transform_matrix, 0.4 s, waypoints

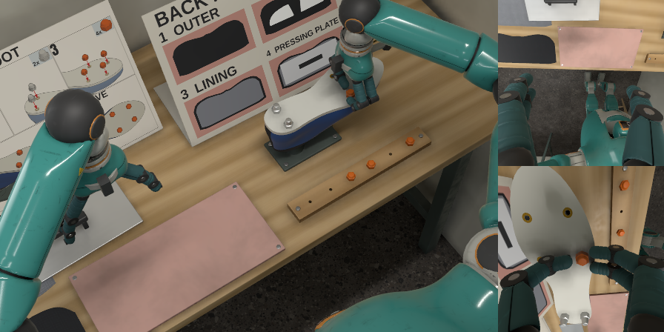R 560 -304 137, 0 0 -100, -100 4 0, 21, tips 0 -19 129, 12 18 130, -12 18 130. L 455 223 357, 0 0 -100, 0 -100 0, 126, tips 0 75 145, 12 -74 147, -12 -74 147. Base. Camera -151 303 1386, 46 -24 -85, -52 -86 -4
right matrix: -0.040 -0.999 0.000 0.560 -0.999 0.040 0.001 -0.304 -0.001 0.001 -1.000 0.137; gripper: 0.021; thumb: 0.000 -0.019 0.129; index: 0.012 0.018 0.130; middle: -0.012 0.018 0.130
left matrix: 1.000 0.000 0.001 0.455 0.000 -1.000 -0.001 0.223 0.001 0.001 -1.000 0.357; gripper: 0.126; thumb: 0.000 0.075 0.145; index: 0.012 -0.074 0.147; middle: -0.012 -0.074 0.147
base: 0.000 0.000 0.000

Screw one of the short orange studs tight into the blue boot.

right matrix: 0.048 -0.999 0.000 0.559 -0.999 -0.048 0.001 -0.304 -0.001 0.000 -1.000 0.138; gripper: 0.010; thumb: 0.000 -0.014 0.129; index: 0.012 0.014 0.130; middle: -0.012 0.014 0.130
left matrix: 1.000 0.000 0.001 0.455 0.000 -1.000 -0.001 0.224 0.001 0.001 -1.000 0.357
